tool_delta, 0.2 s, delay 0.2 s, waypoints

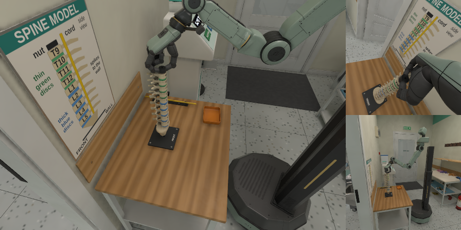R -46 409 656, -1 100 -1, -95 -1 -32, 9, tips 22 37 128, 24 76 130, 8 52 81, -13 49 72. Base. Camera 825, -1 71 71, 100 1 0

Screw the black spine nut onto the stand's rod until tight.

R502498500500499605491t501512495i502487494m500500496r500504495 B501500500
